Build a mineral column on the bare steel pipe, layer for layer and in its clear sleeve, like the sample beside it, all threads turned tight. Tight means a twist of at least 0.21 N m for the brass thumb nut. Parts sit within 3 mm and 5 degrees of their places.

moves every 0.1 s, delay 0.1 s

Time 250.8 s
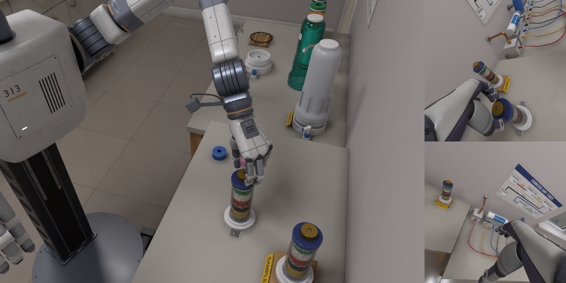C543 R434598316500600500581500442096t515488623i521606624m504606625r487607622l472604602e348590301 L522655390500600501450499587043t515483624i523424626m507424626r490460566l478460559e494569483

L501500499500458500500e509513490
L501499498499451500500e515523485
L501500499499446499500e518530476
L500500500500452499500e514525472
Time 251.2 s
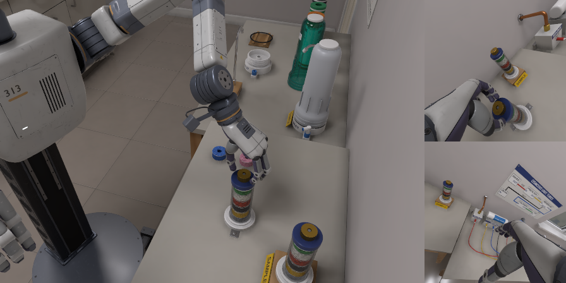C543 R434598317500600500581500442096t515488623i521606624m504606625r487607622l472604602e348590301 L523655390500600500413500549043t515483624i523424626m507424626r490460566l478460559e497572478

L499500500500471500500
hold
hold
hold
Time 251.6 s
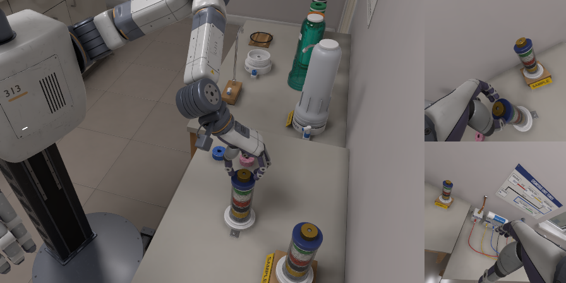C543 R434598316500600500581500442096t515488623i521606624m504606625r487607622l472604602e348590301 L523655390501600500400501507043t515483624i523424626m507424626r490460566l478460559e500579471

Lt500496500i500504500m500504500
L501501500501501500500t500495500i500505500m500506500
L500501500501502500500t500495500i500505500
L500500500500504500500t500496500i500505500m500506500
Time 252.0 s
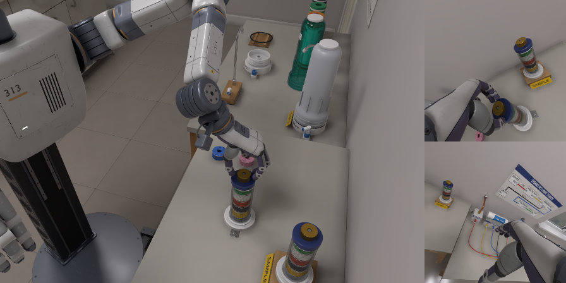C543 R434598317500600500581500442096t515488623i521606624m504606625r487607622l472604602e348590301 L523655390500600500400500508037t515480624i523427626m507427626r490460566l478460559e500579471

L500500500500505500500t500496500i500505500m500506500
L500500500500508500500t500496500i500505500m500506500
L500500500500518500500t500496500i500506500m500506500
L500500500500529501500t500499500i500501500m500502500
